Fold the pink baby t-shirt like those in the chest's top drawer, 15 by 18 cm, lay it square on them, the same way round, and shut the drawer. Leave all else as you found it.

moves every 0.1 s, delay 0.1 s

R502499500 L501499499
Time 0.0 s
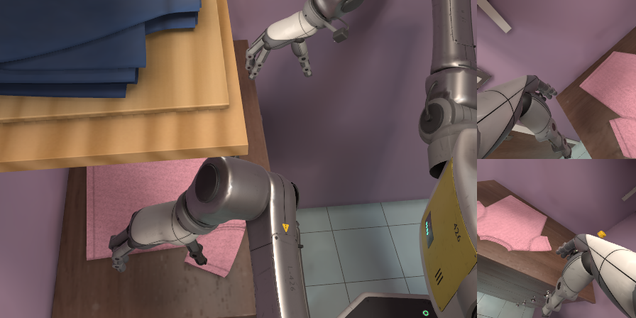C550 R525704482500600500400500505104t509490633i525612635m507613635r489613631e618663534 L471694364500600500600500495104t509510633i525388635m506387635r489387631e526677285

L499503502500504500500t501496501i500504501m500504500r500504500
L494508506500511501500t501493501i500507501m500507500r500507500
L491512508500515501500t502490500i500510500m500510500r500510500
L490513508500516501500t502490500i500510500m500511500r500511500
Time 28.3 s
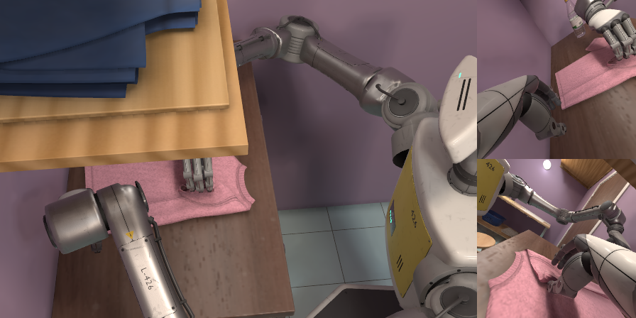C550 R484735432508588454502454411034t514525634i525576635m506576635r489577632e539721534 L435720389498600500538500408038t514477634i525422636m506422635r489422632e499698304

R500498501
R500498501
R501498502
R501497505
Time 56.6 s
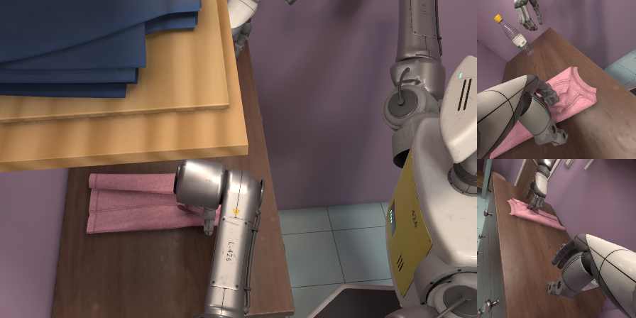C550 R496717511486599498434489425038t514524634i525577635m506578635r489579632e604669544 L487735409502599487514487402063t512489634i525409635m507409635r489409632e499695305

hold
hold
hold
hold
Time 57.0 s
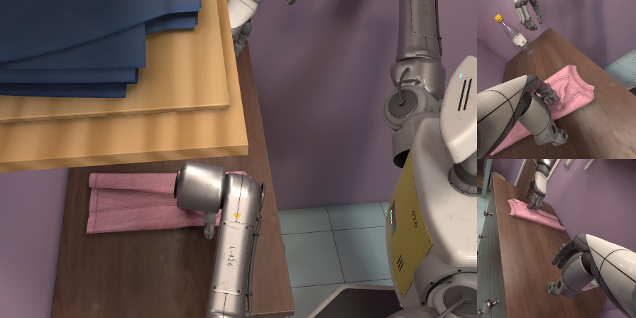C550 R496717511486599498434489425038t514524634i525577635m506578635r489579632e604669544 L487735408502599487514487402063t512489634i525409635m507409635r489409632e500695303

L501495498500499500500
L501491497501499500500
L501490496502499500500
L502490496501498500500
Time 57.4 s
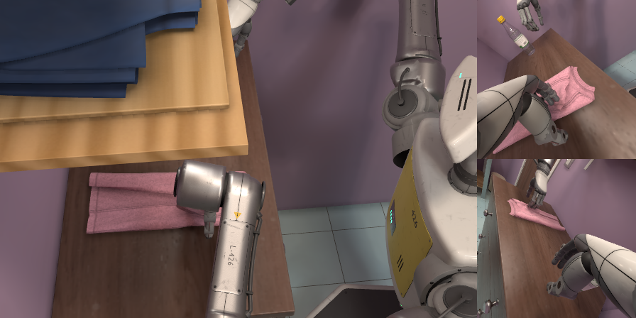C550 R496717511486599498434489425038t514524634i525577635m506578635r489579632e604669544 L487732407502599488515487402063t512489634i525409635m507409635r489409632e500694303

L501490496501498500500
L501489496502498501500
L503486494503494502500
L506483492504490504500
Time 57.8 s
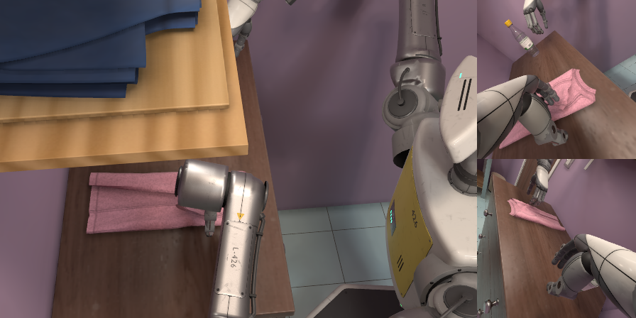C550 R496717511486599498434489425038t514524634i525577635m506578635r489579632e604669544 L487728406502599490519490402063t512489634i525409635m507409635r489409632e501692301

L507482492504489505500
L506482492504489505500
L506482492504489504500
L505483492504489504500
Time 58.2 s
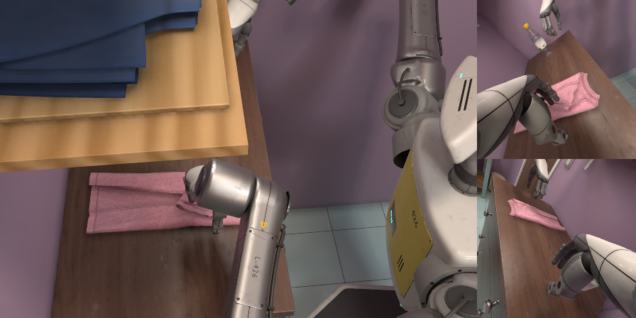C550 R496717511486599498434489425038t514524634i525577635m506578635r489579632e604669544 L489721403496600496535497406063t512489634i525409635m507409635r489409632e504689295

L504489495503493503500
hold
L501499499
hold
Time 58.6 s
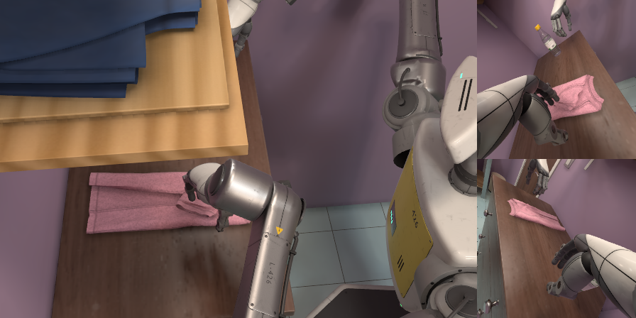C550 R496717511486599498434489425038t514524634i525577635m506578635r489579632e604670544 L490717402493600499543502410063t512489634i525409635m507409635r489409632e507686292

B499500500
B492500500
B478500500
B463500500
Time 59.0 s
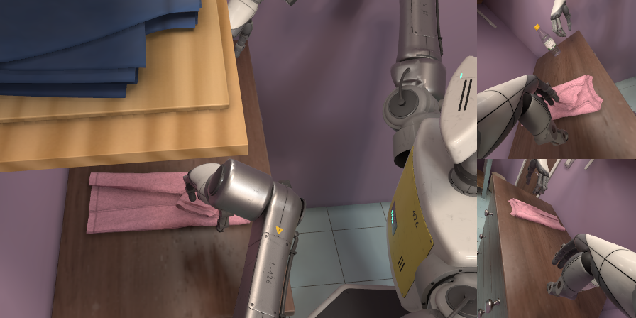C550 R497718511487599498434489425038t514524634i525577635m506578635r489579632e605669544 L491718402494600499543501410063t512489634i525409635m507409635r489409632e508686292

B452500500
B444500500
B442500500
B445500500
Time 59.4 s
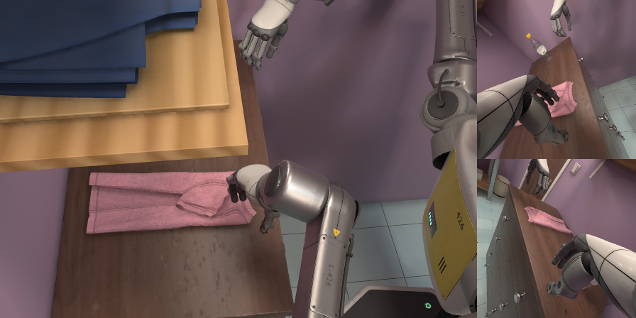C550 R520717510486599498434489425038t514524634i525577635m506578635r489579632e625669542 L514717401493600499543502410063t512489634i525409635m507409635r489409632e527686291

B452500500
B463500500
B479500500
hold
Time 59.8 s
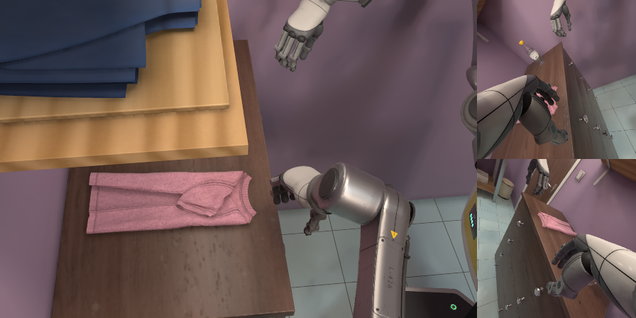C550 R538717509486599498435489425038t514524634i525577635m506578635r489579632e644670542 L532717400493600499543502410063t512489634i525409635m507409635r489409632e547687290

hold
hold
hold
hold
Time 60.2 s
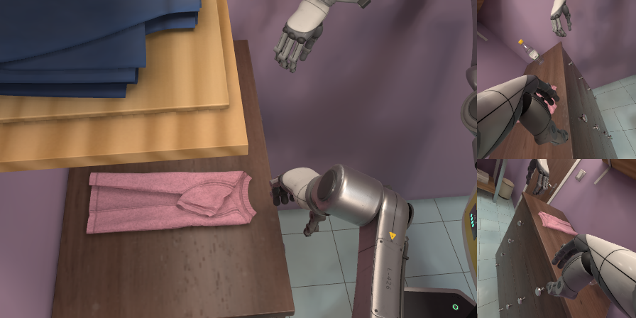C550 R537718509487599497434489425038t514524634i525577635m506578635r489579632e645670542 L531718400494600499543501410063t512489634i525409635m507409635r489409632e548687290

hold
hold
hold
hold
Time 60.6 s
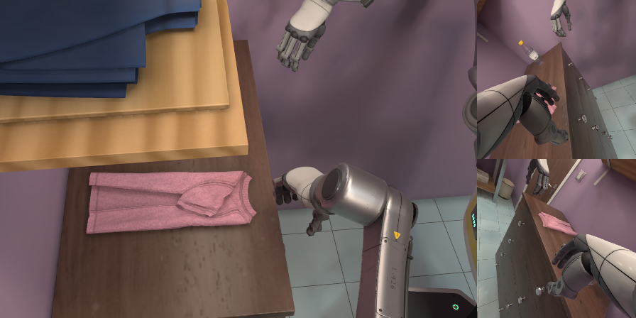C550 R538717509486599498434489425038t514524634i525577635m506578635r489579632e646669542 L532717400493600499543502410063t512489634i525409635m507409635r489409632e549686290

hold
Re498497501 Le499499500
R502499499
Re498493501 L501500499e499498500
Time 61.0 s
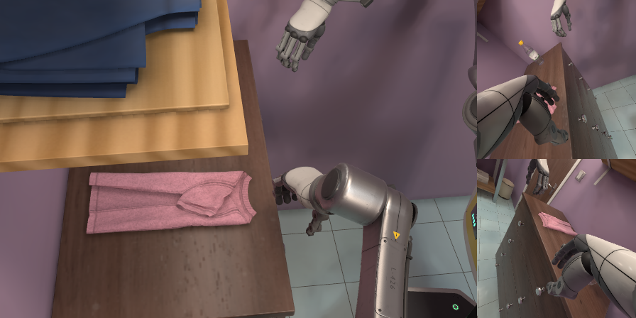C550 R538717509486599498434489425038t514524634i525577635m506578635r489579632e646669542 L532717400493600499543502410063t512489634i525409635m507409635r489409632e548686290

R501500499e497491501 Le498498500
Re497489501 Le498497499
Re497489501 Le498497499
Re497488501 Le498496499
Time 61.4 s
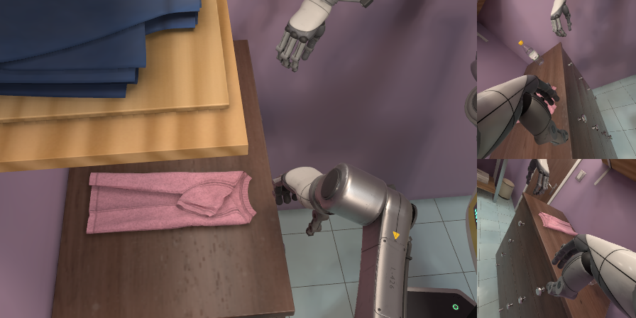C550 R538718509486599498434489425038t514524634i525577635m506578635r489579632e646665542 L532717400493600499543502410063t512489634i525409635m507409635r489409632e548685290

Re496486502 Le498496499
Re496485502 Le498496499
Re495484502 L501500499e498495499
R501500499e495484502 Le499495499
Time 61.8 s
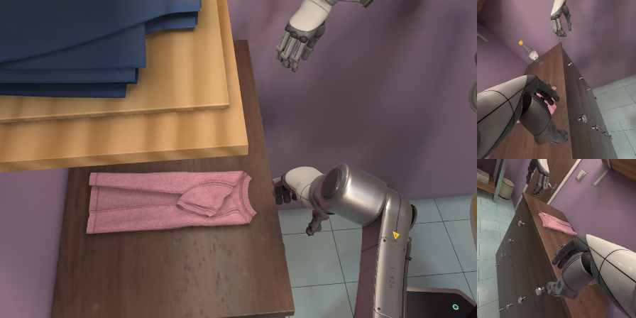C550 R538718509486599498434489425038t514524634i525577635m506578635r489579632e645658542 L532717400493600499543502410063t512489634i525409635m507409635r489409632e548682289

Re495485503 Le499496499
Re495485503 Le499496500
Re494484503 Le499496500
Re494484503 Le499496500
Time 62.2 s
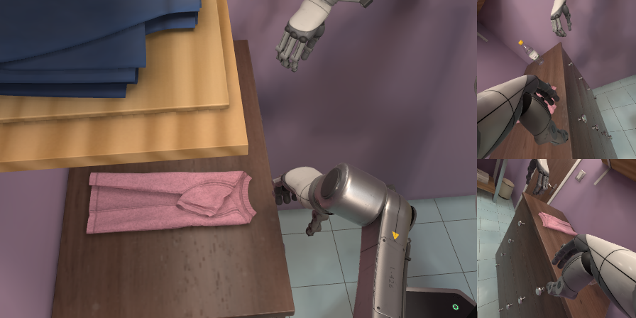C550 R538718509486599497435489425038t514524634i525577635m506578635r489579632e644651543 L532717400494600499543502410063t512489634i525409635m507409635r489409632e547680289

Re494485503 Le500496499
Re494487503 Le500496500
Re494488503 Le500497500
Re494488503 Le501496500
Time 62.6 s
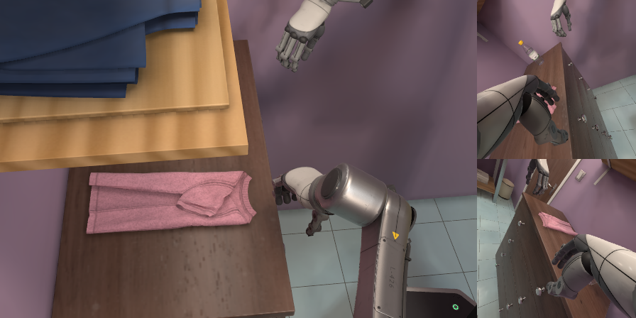C550 R538718509486599497434489425038t514524634i525577635m506578635r489579632e642644544 L532717400493600499543502410063t512489634i525409635m507409635r489409632e547678289

Re494489504 Le501496500
Re493489504 Le501496500
Re493488504 Le502497500
R502499499e493488504 Le502496500
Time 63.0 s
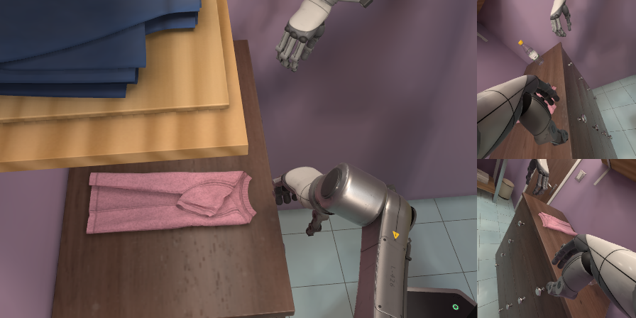C550 R538718509487599497434489425038t514524634i525577635m506578635r489579632e640638545 L532717400493600499543502410063t512489634i525409635m507409635r489409632e547676289

Re493489504 Le502496500
Re493490503 Le502496500
Re493491503 Le502496500
Re494493503 Le502496500
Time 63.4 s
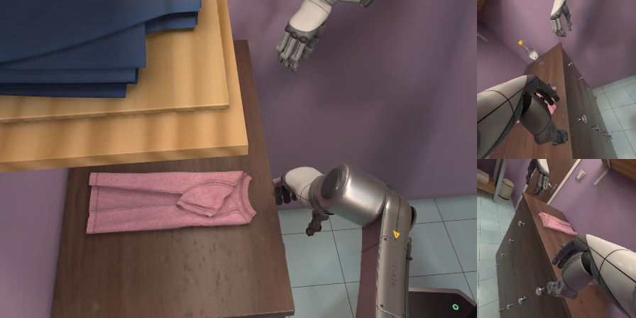C550 R538718509486599497434489425038t514524634i525577635m506578635r489579632e637633546 L532717400493600499543502410063t512489634i525409635m507409635r489409632e548674289

R501498499e495495503 Le502497500
Re496496502 L501498498e502498500
Re496497502 Le501498500
hold
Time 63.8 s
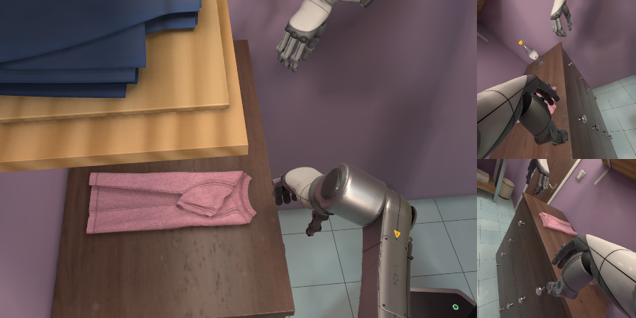C550 R538718509486599497434489425038t514524634i525577635m506578635r489579632e636630547 L532717400493600499543502410063t512489634i525409635m507409635r489409632e549673288

Re497500501 Le500499501
hold
hold
hold
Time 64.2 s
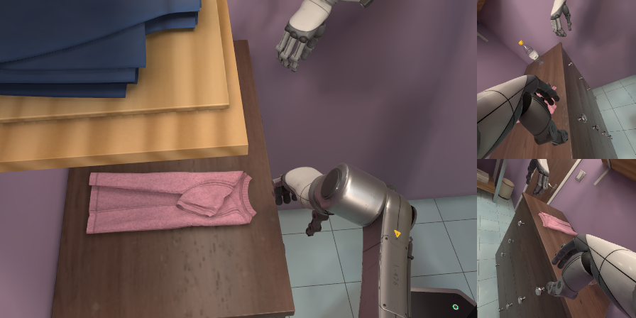C550 R538718509486599497434489425038t514524634i525577635m506578635r489579632e635629547 L532717400493600499543502410063t512489634i525409635m507409635r489409632e550672288

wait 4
Re500506502
Re502510503
hold
Re503511503
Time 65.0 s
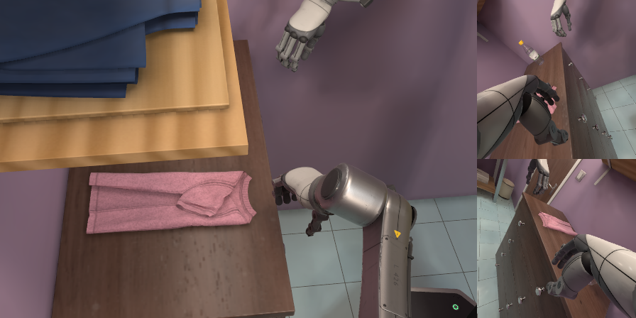C550 R538718509487599498434489425038t514524634i525577635m506578635r489579632e636630547 L532717400493600499543502410063t512489634i525409635m507409635r489409632e550672288

Re505516504
Re505518504
Re505520504
Re507527505
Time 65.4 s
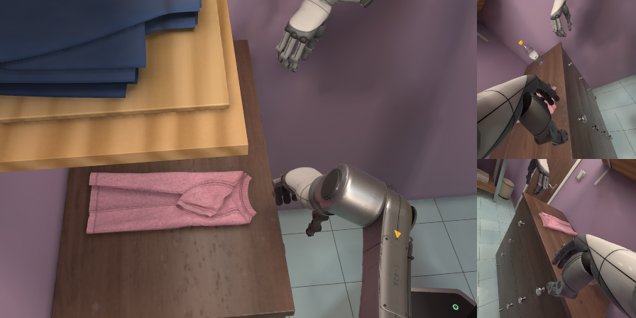C550 R538718509486599498435489425038t514524634i525577635m506578635r489579632e638634548 L532717400493600499543502410063t512489634i525409635m507409635r489409632e550672288

Re510537506
Re513548506
Re511553504
Re509555501
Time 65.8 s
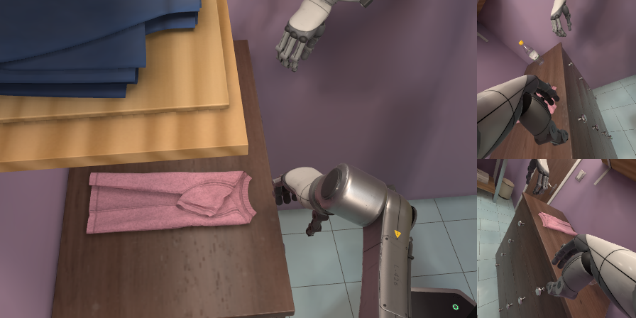C550 R538717509486599497435489425038t514524634i525577635m506578635r489579632e642648551 L532717400493600499543502410063t512489634i525409635m507409635r489409632e550672288

Re504551498
L501499499
hold
hold
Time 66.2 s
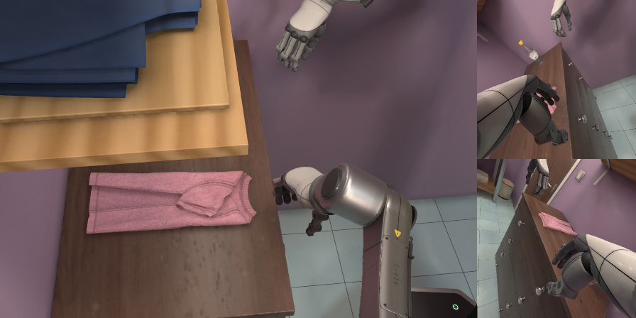C550 R538717509486599497434489425038t514524634i525577635m506578635r489579632e645666550 L532717400493600499543502410063t512489634i525409635m507409635r489409632e550672288

R502506500497503504500t500498500i500502500m500502500r500501500
R502514502493506508500t499495500i500505500m500505500r500505500
R503519504491507510500
R502518504491507510500
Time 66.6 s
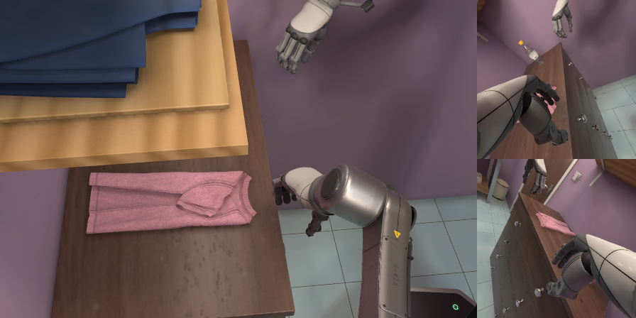C550 R538720509481598493432482429041t514522634i525579635m506580635r489580632e649671549 L532717400494600499543502410063t512489634i525409635m507409635r489409632e550672288

R501518503492507510500
R501518502492507510500
R502519502492507510500
R502519503492507510500
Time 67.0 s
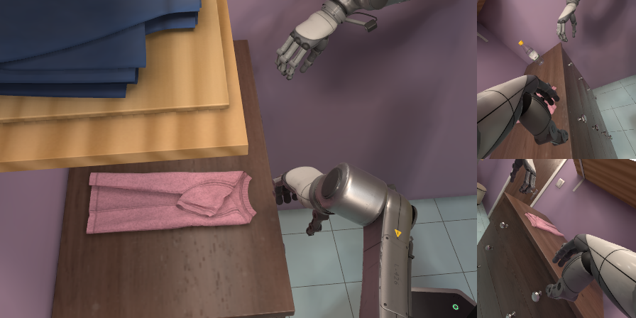C550 R538728511466593484429463439047t513519634i525582635m506583635r489584632e658685545 L532717400493600499543502410063t512489634i525409635m507409635r489409632e550672288

R502518503492507510500
R501518503492507509500
R501519502492507509500
R501519502492507510500
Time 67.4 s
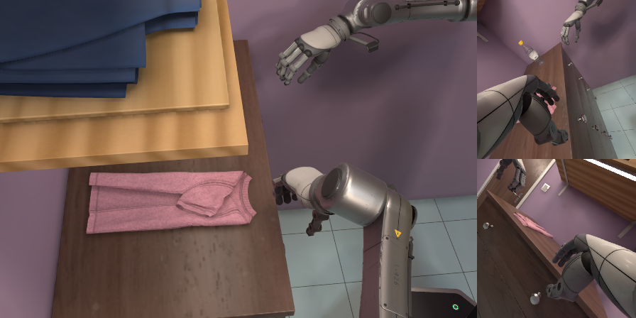C550 R537736512451584477430447452047t513519634i525582635m506583635r489584632e665700537 L532717400493600499543502410063t512489634i525409635m507409635r489409632e550672288

R502519502492507510500
R501519502491507510500
R501518500491507510500
R500516500491507510500
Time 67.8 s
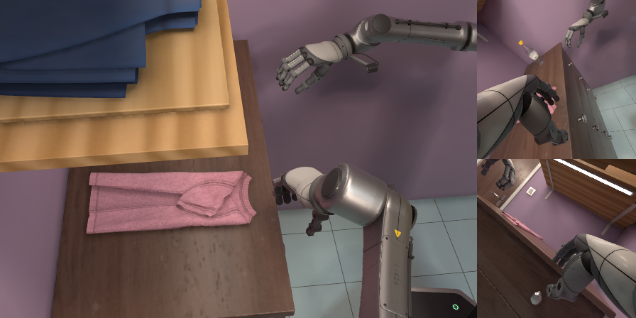C550 R537744513437573473435432467047t513519634i525582635m506583635r489584632e669717524 L532717400493600499543502410063t512489634i525409635m507409635r489409632e550672288

R500516499492507510500
R500516499492507510500
R501517499491507510500
R501517498491507510500
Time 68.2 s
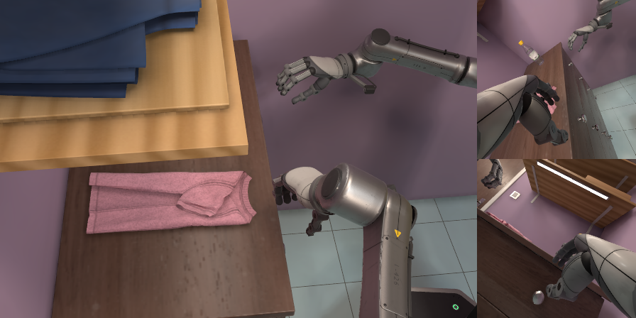C550 R536751513425559471443419483047t513519634i525582635m506583635r489584632e669733505 L532717400493600499543502410063t512489634i525409635m507409635r489409632e550672289

R500517498491507510500
R499517498491507509500
R499516498491507510500
R500517499491507510500
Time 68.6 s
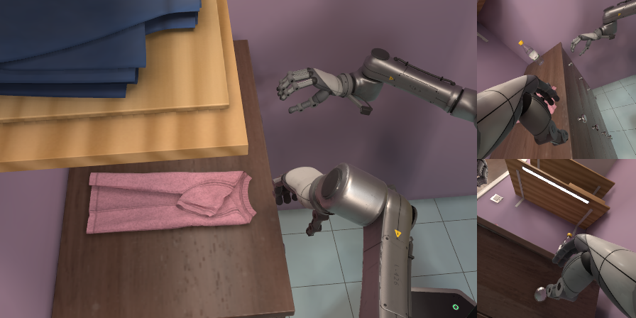C550 R535758513414544473455411499047t513519634i525582635m506583635r489584632e663744487 L532717400493600499543502410063t512489634i525409635m507409635r489409632e550672289

R500517498491507510500
R499516498492507509500
R495515498493507508500
R491513498493506508500
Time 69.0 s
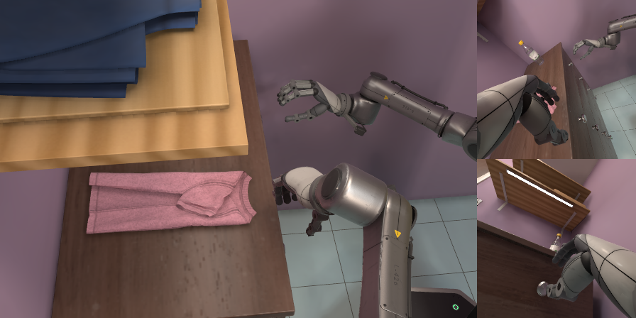C550 R535764513406527478469406515047t513519634i525582635m506583635r489584632e654749473 L532717400493600499543502410063t512489634i525409635m507409635r489409632e550672289

R489512498493505508500e473503490
R489512498493505507500
R489513497493505507500
R490512497494505507500
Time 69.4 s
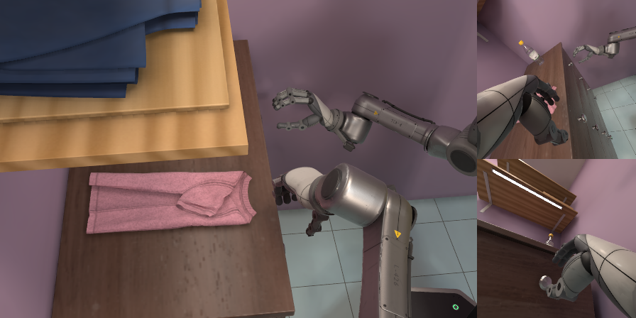C550 R530770512402514483482406527047t513519634i525582635m506583635r489584632e643751467 L532717400493600499543502410063t512489634i525409635m507409635r489409632e550672289

R494507498496504504500
hold
R501499500500500500500
hold
